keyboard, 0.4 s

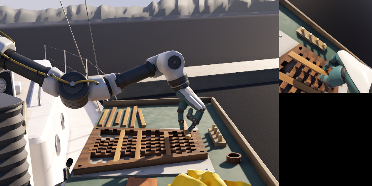R 138 367 1122, -27 96 1, 96 27 -6, 4, tips 15 33 124, 16 59 126, 6 45 64, -10 42 57, -22 42 52. Base. Camera 448, -1 21 98, 100 5 0

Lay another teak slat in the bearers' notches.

> s1 x4
